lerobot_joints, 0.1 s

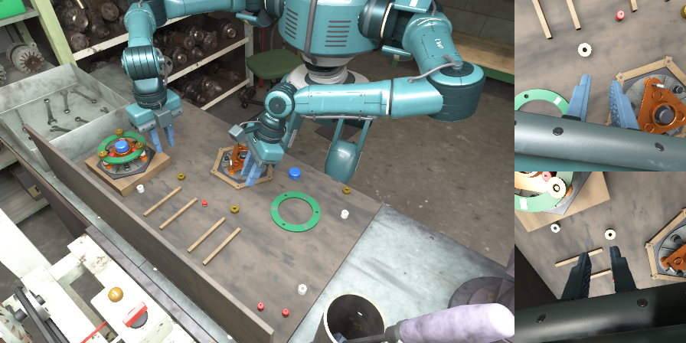R joints 90 35 -90 81 -90 90 -28, 536 -189 139, 0 0 -100, -96 27 0, 25. L joints 91 26 -102 102 -106 62 -137, 485 18 91, 28 -23 -93, -62 -78 0, 24. Torso joints 370. Base. Camera 932 313 650, -60 -36 -71, -52 86 0
{"right_j1.pos": 90.1, "right_j2.pos": 35.2, "right_j3.pos": -89.8, "right_j4.pos": 81.4, "right_j5.pos": -90.0, "right_j6.pos": 90.4, "right_j7.pos": -28.3, "right_grip.pos": 23, "left_j1.pos": 91.1, "left_j2.pos": 25.8, "left_j3.pos": -102.4, "left_j4.pos": 102.1, "left_j5.pos": -106.0, "left_j6.pos": 61.6, "left_j7.pos": -137.3, "left_grip.pos": 22, "t1.pos": 370.0, "forward.pos": 0.0, "left.pos": 0.0, "turn_left.pos": 0.0}

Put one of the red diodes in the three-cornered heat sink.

{"right_j1.pos": 88.8, "right_j2.pos": 29.5, "right_j3.pos": -90.2, "right_j4.pos": 77.7, "right_j5.pos": -90.9, "right_j6.pos": 89.2, "right_j7.pos": -26.4, "right_grip.pos": 23, "left_j1.pos": 90.2, "left_j2.pos": 28.6, "left_j3.pos": -102.3, "left_j4.pos": 96.9, "left_j5.pos": -107.3, "left_j6.pos": 59.7, "left_j7.pos": -137.4, "left_grip.pos": 22, "t1.pos": 369.9, "forward.pos": -0.1, "left.pos": 0.0, "turn_left.pos": 0.0}
